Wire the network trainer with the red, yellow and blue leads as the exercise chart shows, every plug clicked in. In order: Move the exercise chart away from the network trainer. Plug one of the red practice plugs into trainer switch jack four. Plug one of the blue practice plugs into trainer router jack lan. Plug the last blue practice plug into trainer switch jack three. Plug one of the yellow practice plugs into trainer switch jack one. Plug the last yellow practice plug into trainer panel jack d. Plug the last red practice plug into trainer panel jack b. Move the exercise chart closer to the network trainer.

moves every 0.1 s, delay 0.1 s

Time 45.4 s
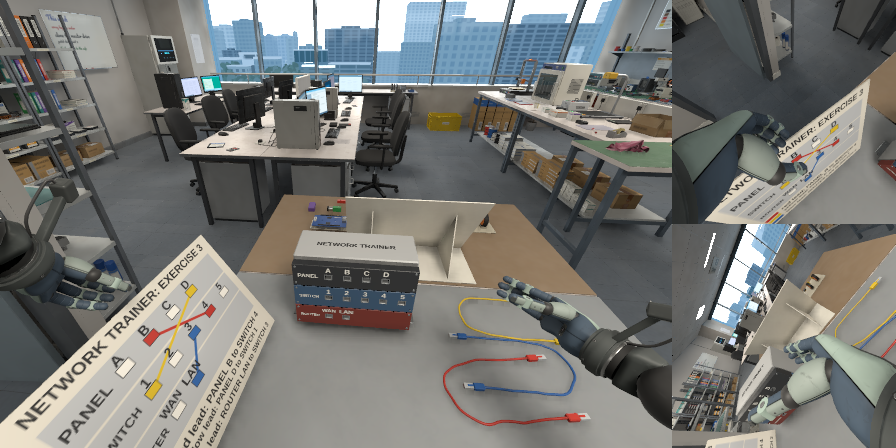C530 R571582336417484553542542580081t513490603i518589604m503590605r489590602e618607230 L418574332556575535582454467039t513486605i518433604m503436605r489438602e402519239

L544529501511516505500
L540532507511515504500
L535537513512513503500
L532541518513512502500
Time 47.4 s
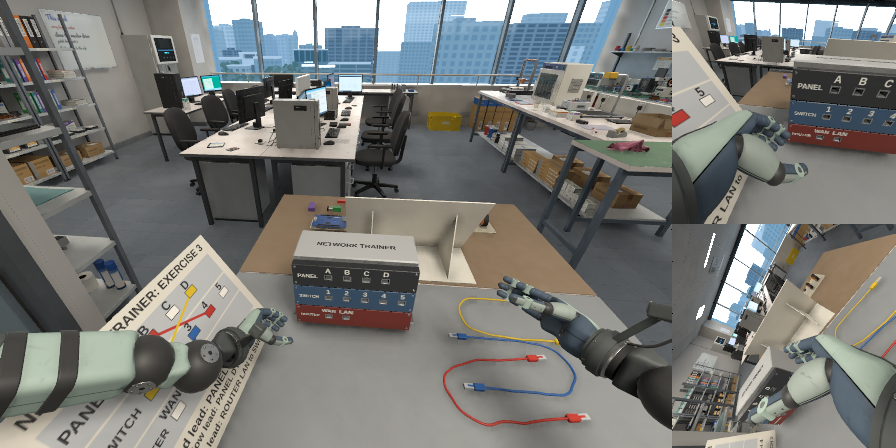C530 R571582336417484553543542580081t513490603i518589604m503590605r489590602e617607230 L474620350572563529537500407040t513486605i518434605m503434605r489434602e405548277

B493483492
B489474488
B486465484
B483457480
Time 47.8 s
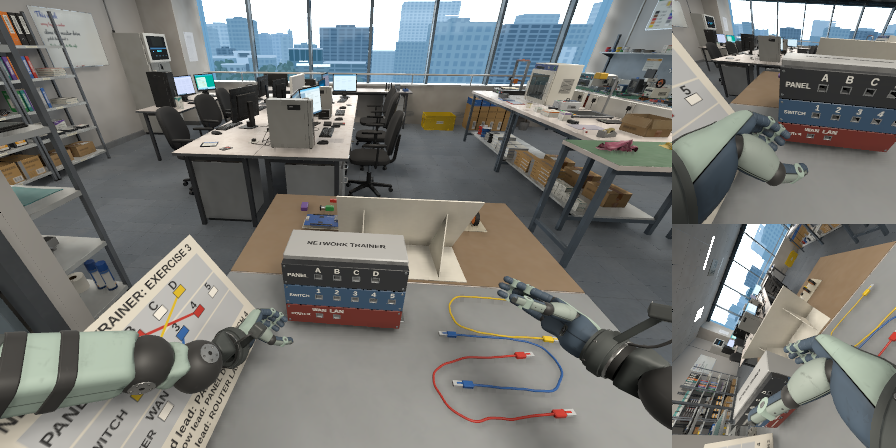C530 R572581336417484553543542580081t513490603i518589604m503590605r489590602e619607229 L474620350573562528537499407040t513486605i518434605m503434605r489434602e406548277

B480451477
B478445474
B476441473
B475438471
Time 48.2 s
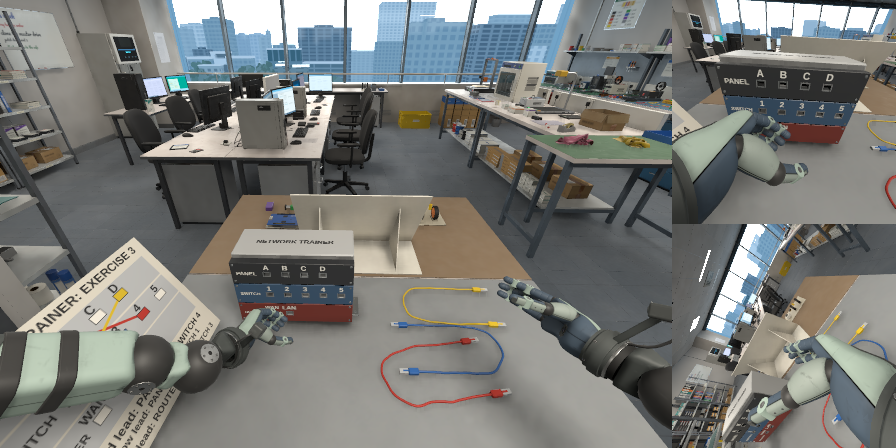C530 R571582336417484553543542580081t513490603i518589604m503590605r489590602e618607229 L474620350573563528537500407040t513486605i518434605m503434605r489434602e405548277

B474437471
B474437470
B475439472
B476442473
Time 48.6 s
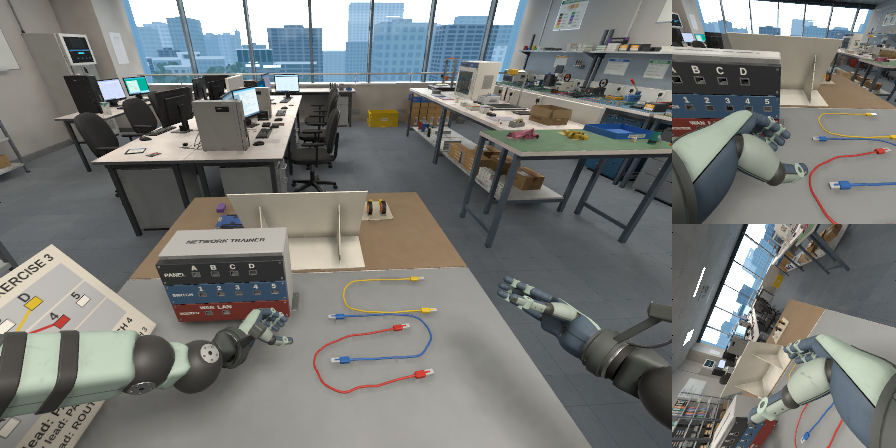C530 R571582336417484553542542580081t513490603i518589604m503590605r489590602e617607229 L474620350572563529537500407040t513486605i518434605m503434605r489434602e404548277

B478447475
B481452477
B484458481
B487466485
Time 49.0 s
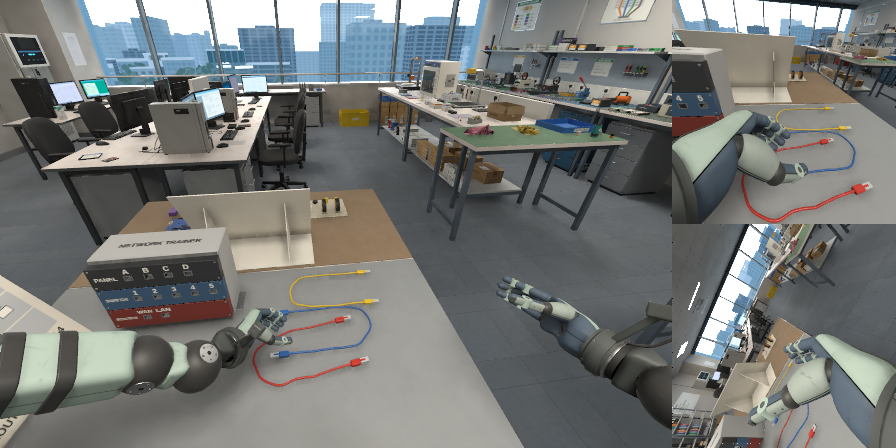C530 R571582336417484553542542580081t513490603i518589604m503590605r489590602e617607230 L473620350572563529537500407040t513486605i518434605m503434605r489434602e403548277

B490475488
B493484492
hold
hold
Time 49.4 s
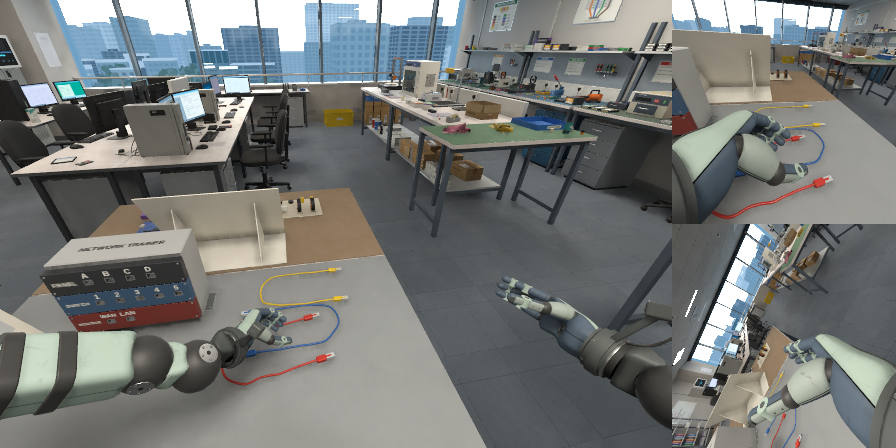C530 R570582336417484553542542580081t513490603i518589604m503590605r489590602e616607230 L473620350572563529537500407040t513486605i518434605m503434605r489434602e403548277

hold
hold
hold
hold
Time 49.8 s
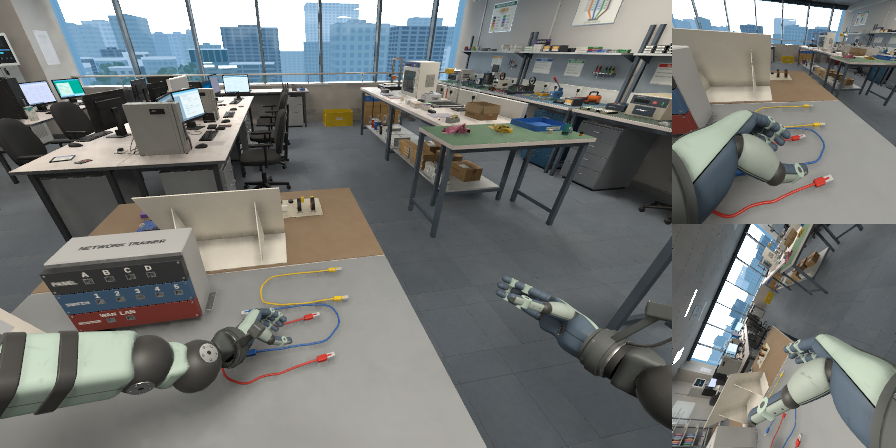C530 R571581336416484553543542580081t513490603i518589604m503590605r489590602e618607230 L474620350573563529537499407040t513486605i518434605m503434605r489434602e405548277

hold
hold
hold
hold
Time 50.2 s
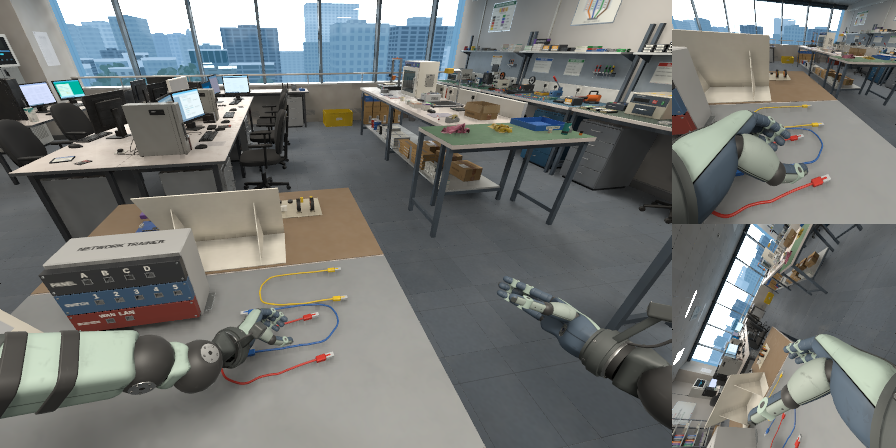C530 R571582336417484553542542580081t513490603i518589604m503590605r489590602e617607230 L474620350572563529537500407040t513486605i518434605m503434605r489434602e404548278

hold
Lt500501500i500499501m500501500
Lt500506501i499493502m500509496r500505498
Lt500514501i497485501m501522483r501519490
